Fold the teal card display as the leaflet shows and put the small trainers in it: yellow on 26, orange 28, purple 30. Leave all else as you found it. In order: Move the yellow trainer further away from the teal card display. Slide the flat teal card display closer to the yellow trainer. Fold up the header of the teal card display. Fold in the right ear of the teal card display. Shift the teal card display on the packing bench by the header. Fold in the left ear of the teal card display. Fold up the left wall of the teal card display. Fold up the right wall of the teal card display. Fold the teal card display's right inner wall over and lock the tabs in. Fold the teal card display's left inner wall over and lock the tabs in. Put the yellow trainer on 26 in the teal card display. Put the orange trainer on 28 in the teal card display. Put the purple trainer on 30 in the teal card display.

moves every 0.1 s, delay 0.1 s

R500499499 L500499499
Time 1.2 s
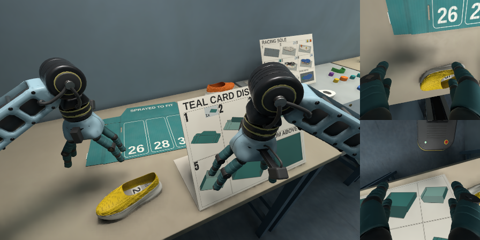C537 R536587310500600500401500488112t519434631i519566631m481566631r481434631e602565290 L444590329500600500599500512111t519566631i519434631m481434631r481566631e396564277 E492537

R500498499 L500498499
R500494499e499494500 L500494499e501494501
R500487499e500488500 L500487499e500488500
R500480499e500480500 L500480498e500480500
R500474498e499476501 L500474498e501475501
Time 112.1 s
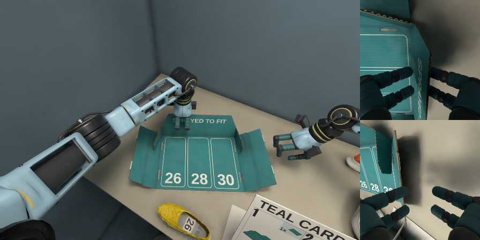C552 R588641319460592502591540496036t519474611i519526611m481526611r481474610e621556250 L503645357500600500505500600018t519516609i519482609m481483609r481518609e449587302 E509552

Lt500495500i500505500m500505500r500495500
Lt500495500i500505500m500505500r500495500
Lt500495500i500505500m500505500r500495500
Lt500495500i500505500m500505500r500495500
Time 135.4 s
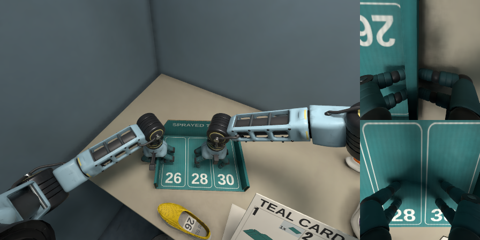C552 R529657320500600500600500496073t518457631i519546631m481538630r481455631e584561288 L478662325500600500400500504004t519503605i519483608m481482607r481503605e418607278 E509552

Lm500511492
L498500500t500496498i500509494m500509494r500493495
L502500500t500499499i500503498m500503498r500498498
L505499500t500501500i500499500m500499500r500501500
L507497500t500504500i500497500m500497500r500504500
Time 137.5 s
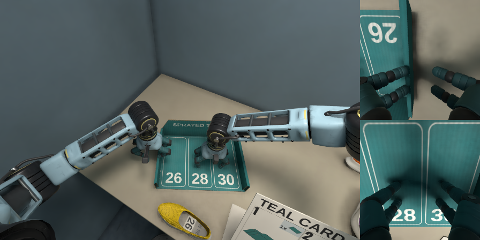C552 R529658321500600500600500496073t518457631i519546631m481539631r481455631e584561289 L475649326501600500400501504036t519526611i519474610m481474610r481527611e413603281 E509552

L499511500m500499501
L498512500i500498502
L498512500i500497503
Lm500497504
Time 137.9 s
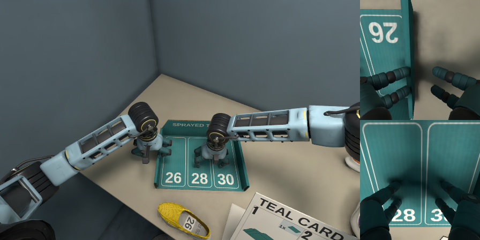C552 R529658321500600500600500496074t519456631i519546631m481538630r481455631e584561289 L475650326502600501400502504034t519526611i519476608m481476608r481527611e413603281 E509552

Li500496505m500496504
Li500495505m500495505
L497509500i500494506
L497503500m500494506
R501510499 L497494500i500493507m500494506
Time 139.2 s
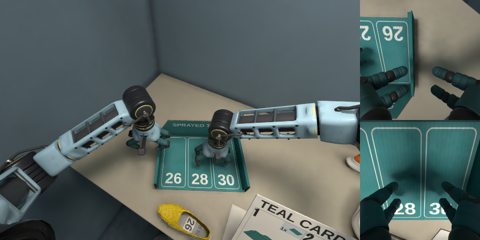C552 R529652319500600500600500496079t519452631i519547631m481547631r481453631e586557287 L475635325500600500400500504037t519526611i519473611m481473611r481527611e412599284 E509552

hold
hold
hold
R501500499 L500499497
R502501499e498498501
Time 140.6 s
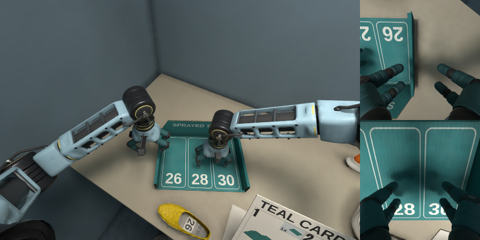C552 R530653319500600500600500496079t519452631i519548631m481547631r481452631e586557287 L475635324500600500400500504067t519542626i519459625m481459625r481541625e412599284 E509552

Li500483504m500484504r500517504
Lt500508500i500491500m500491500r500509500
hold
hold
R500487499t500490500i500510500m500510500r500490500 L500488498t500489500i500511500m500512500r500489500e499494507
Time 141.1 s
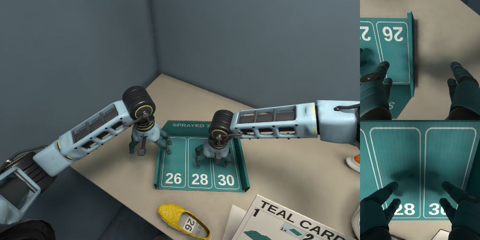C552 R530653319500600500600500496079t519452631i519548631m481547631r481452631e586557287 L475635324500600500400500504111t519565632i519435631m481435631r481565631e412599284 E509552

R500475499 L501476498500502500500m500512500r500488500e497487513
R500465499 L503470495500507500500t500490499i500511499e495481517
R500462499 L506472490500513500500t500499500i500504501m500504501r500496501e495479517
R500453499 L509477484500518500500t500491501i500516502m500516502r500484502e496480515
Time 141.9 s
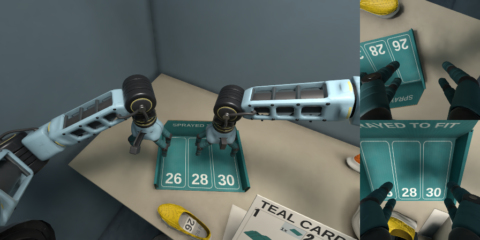C552 R529628319500600501600500496099t518442631i519557631m481557631r481443631e591543284 L479622317500600501405500530076t519548632i519455633m481455633r481545633e410588292 E509552

R500476499 L520487466499534500500e505470521
L521487463499537500500t500503499i500493499e509467522
L522488461499539500500e514470522
L524489459499541500500e520473521
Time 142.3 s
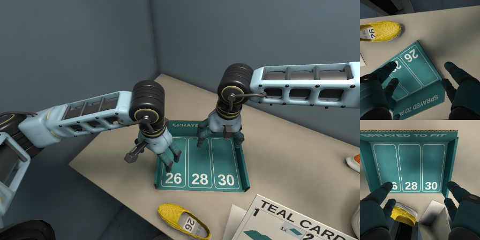C552 R529616319500600500600500496099t518442631i519557631m481557631r481443631e593538282 L485617306500600501423499564088t519553631i519449631m481448631r481552631e411579299 E509552

L524491458499542500500m500499500e526481519
L525492458499543500500e530482518
L525494459499542500500e533483517
L524495460499540500500
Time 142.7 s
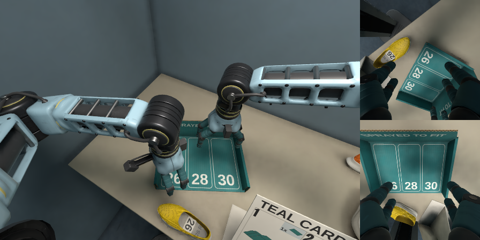C552 R529616319500600500600500496099t518442631i519557631m481557631r481443631e592538282 L493614292500600501463499593089t519553631i519447631m481447631r481553631e419571306 E509552

L522497461499538500500
L521498463499535499500
L520500465500531499500
L518503468500528499500
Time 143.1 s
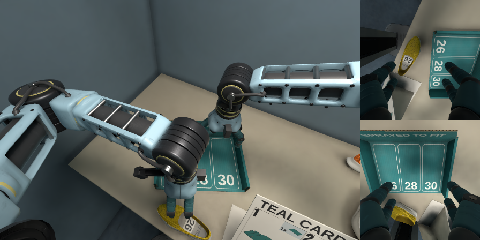C552 R529616319500600500600500496099t518442631i519557631m481557631r481443631e592538282 L501612279499600500509500600089t519553631i519447631m481447631r481553631e432568310 E509552

L516506471500525500500
L514511475499522500500
L511514480499519500500
L506512487499513499500
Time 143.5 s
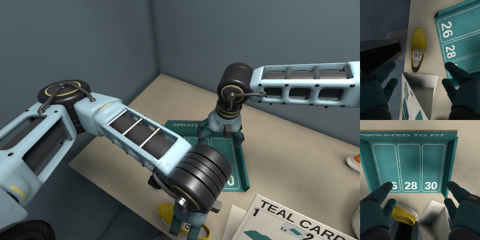C552 R529616319500600500600500496099t518442631i519557631m481557631r481443631e592538282 L507614269500600501539500592089t519553631i519447631m481447631r481553631e444568310 E509552

hold
hold
L499500499500500500500
hold
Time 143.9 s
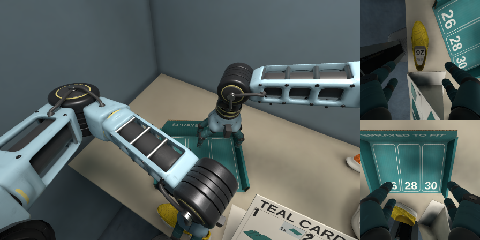C552 R529616319500600500600500496099t518442631i519557631m481557631r481443631e592538282 L508617266500600500550500587089t519553631i519447631m481447631r481553631e446570310 E509552

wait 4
R499499499
L499499500
hold
hold
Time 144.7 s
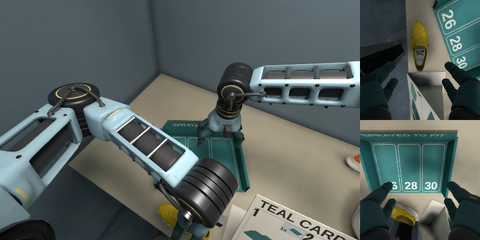C552 R529616319500600500600500496099t518442631i519557631m481557631r481443631e592538282 L508617266500600500550500587089t519553631i519447631m481447631r481553631e446570310 E509552

hold
R499500499 L500504499t500495500i500505500m500505500r500495500
L500510499
L499519499500501500500t500495500i500505500m500505500
L499527499t500495500i500505500m500505500r500495500
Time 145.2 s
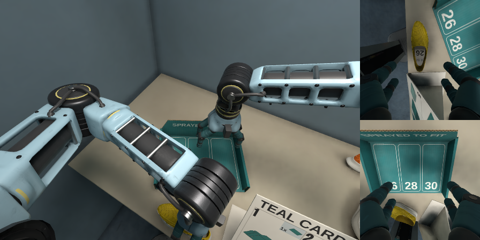C552 R529616319500600500600500496099t518442631i519557631m481557631r481443631e592538283 L508619266500600500550500587083t519550631i519450631m481450631r481550631e446570310 E509552

L499535499t500495500i500505500m500505500r500495500
L500540499t500495500i500505500m500505500r500495500
L499544499t500495500i500505500m500505500r500495500
L499544499t500495500i500505500m500505500r500495500
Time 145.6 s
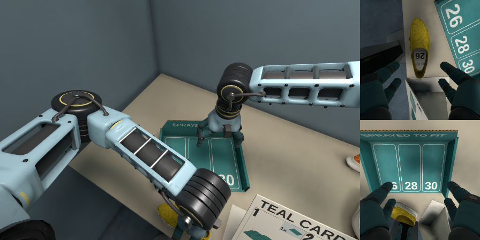C552 R529616319500600500600500496099t518442631i519557631m481557631r481443631e592538283 L508630266500600500550501586072t519544631i519455631m481455631r481545631e445575308 E509552

L499541499t500495500i500505500m500505500r500495500
L499535499t500495500i500505500m500505500r500495500
L499526499t500495500i500505500m500505500r500495500
L499518499t500495500i500505500m500505500r500495500
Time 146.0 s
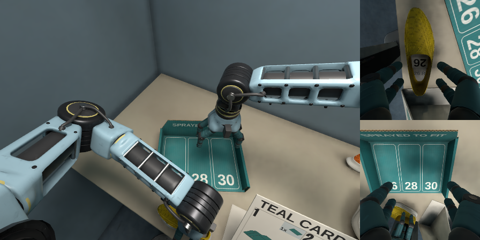C552 R529616319500600500600500496099t518442631i519557631m481557631r481443631e592538283 L508644266500600500550501586061t519538631i519460631m481460631r481540631e444580306 E509552

L500510499t500495500i500505500m500505500r500495500
L500504499t500499500i500505500m500505500r500495500
Li500501500m500505500r500495500
Lt500501500m500505500r500495500
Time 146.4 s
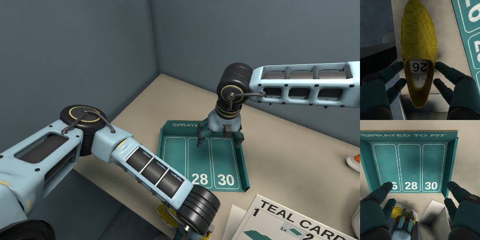C552 R529616319500600500600500496099t518442631i519557631m481557631r481443631e592538283 L508649266500600500550500586054t519534631i519464631m481466631r481534631e444582305 E509552

Lm500505500r500495500
Lm500505500r500495500
Lm500500499r500495500
Lt500496500i500506500m500506499r500494499
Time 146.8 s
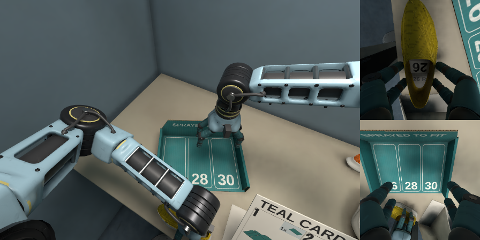C552 R529616319500600500600500496099t518442631i519557631m481557631r481443631e592538283 L508649266500600500550500586054t519535631i519464631m481470631r481529631e444582305 E509552

Lt500487498i500519497m500519495r500482495
Lt500479495i500532491m500531489r500471489
Lt500478494i500535489m500534487r500467487
hold
Rt500499500i500502500m500502500r500498500
Rt500496500i500504500m500505500r500496500
Rt500493500i500507500m500507500r500493500
Rt500493500i500507500m500507500r500493500
hold
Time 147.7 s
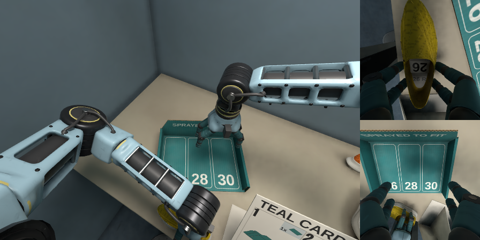C552 R529616319500600500600500496107t518438631i519561631m481561631r481439631e592538283 L508649266500600500550500586051t519533630i519465631m481471631r481527631e444582305 E509552

hold
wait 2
R509486499500507500500t500505500i500495500m500495500r500505500 L499496499
R519474500500514500500 L499492499
R532469501500520500500t500505500i500495500r500505500 L500483499
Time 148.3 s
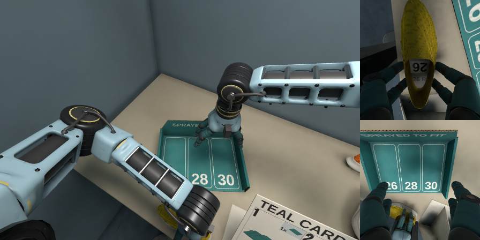C552 R530615319500600500600500495112t518435631i519565631m481565631r481435631e593538282 L508649266500600500550500586051t519533630i519465631m481471631r481527631e444582305 E509552

R542473501500522500500t500505500i500495500m500496500r500505500 L501473499
R551479502500525500500t500505500i500495500m500496500r500505500 L501460499
R557483502500528499500m500496500 L499452500500499500500
R562487503499532499500t500502501i500496501m500496501r500504501e530497468 L495451507500493500500
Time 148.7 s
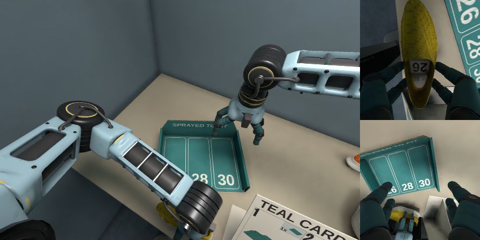C552 R543606320499600500595501470100t518442631i519558631m481559632r481442631e602534274 L508641266500600500550500586051t519533630i519465631m481471631r481527631e444579307 E509552

R567489502499536499500t500512501i500481502m500481502r500519502 L490456516500486500500
R571491503500539499500t500504501i500494501m500495501r500506501 L484463527500480501500
R574493503500542499500t500511501i500483501m500484501r500517501 L480469536500477501500
R577496503500543499500t500493499i500509498m500508498r500491498 L476474544500473501500
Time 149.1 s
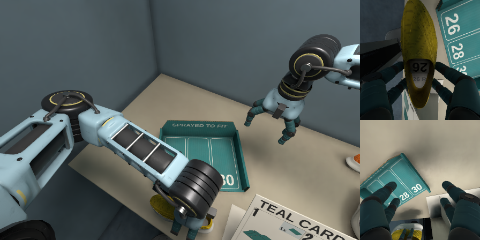C552 R566602321499600500575501434080t518451632i519547633m481548633r481453633e613534262 L506625271501600500538500592051t519533630i519465631m481471631r481527631e439573309 E509552

R579499503499544499500i500510498r500490498 L473477549500469500500
R579501503499544499500m500511498e512506478 L469479555501465500500
R578503503500544499500t500497499 L466480559501462501500
R575505503500542498500 L464482564501459501500
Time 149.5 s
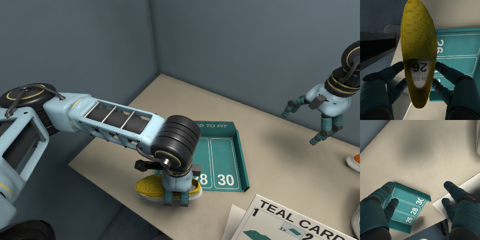C552 R593601322499600500532500405093t518445632i519554632m481553632r481446632e620538251 L497617288501600500504500600051t519533630i519465631m481471631r481527631e423568308 E509552

R572507503500539498500 L463484566500457501500
R568510503500536498500 L462486568500456500500
R563512502500533498500 L462489569500456500500
R557516502500529498500 L462492568501457501500e483489492
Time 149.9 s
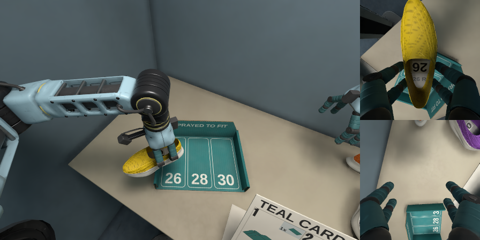C552 R618604323499600500485499401095t518444631i519556631m481556631r481444631e622540247 L485611311500600499455501589051t519533630i519465631m481471631r481527631e409564304 E509552

R552519501500526498500 L463495566501459501500
R543525501501523499500 L465498562501462501500
R534529501501521499500 L468501559501465500500
R520523500501514499500 L470505554501469500500
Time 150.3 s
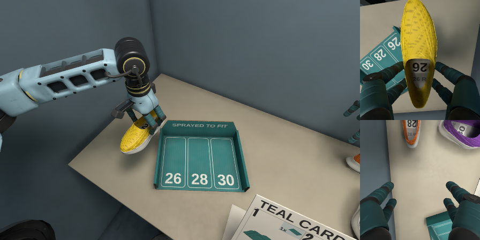C552 R637610324499600499454499411096t518444631i519556631m481556631r481444631e621543250 L473609334500600499418501557051t519533630i519465631m481471631r481527631e404561301 E509552

R509512500 L472509549502472501500
L476518541502476501500
L481524531501479501500
R499499498500500499500 L488521519501486500500
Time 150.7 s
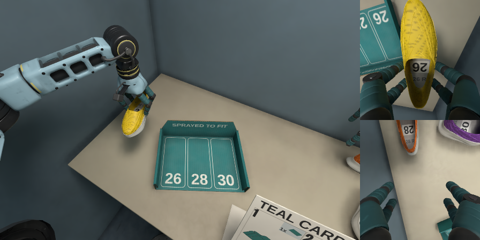C552 R642616324499600500443500418096t518444631i519556631m481556631r481444631e620546252 L464612352500600499403501525051t519533630i519465631m481471631r481527631e406561302 E509552

hold
hold
hold
hold
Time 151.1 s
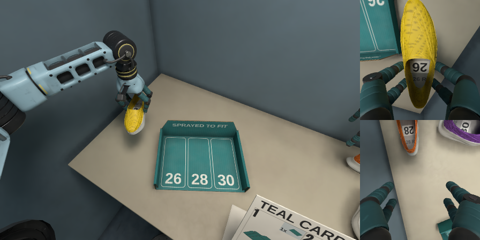C552 R642616324500600500443500418096t518444631i519556631m481556631r481444631e621545251 L461617357501600500401501513051t519533630i519465631m481471631r481527631e407563302 E509552

hold
hold
R498499499
hold
hold
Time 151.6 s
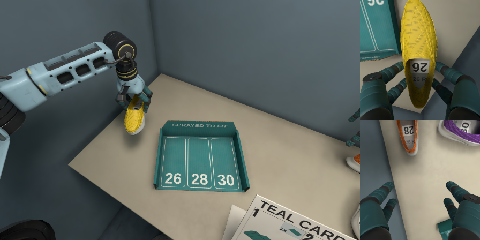C552 R642616324500600500443500418096t518444631i519556631m481556631r481444631e620546252 L461617357500600500401500513051t519533630i519465631m481471631r481527631e407563302 E509552

hold
B499497501
B495488503
B490476506
B486464509
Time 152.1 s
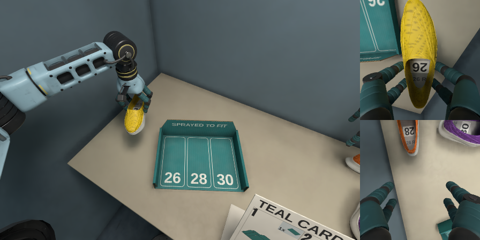C553 R643616324501600500443500418096t518444631i519556631m481556631r481444631e621545251 L462618357501600500401501513051t519533630i519465631m481471631r481527631e408563302 E509552

B482453512
B479446514
B478443515
B478444515
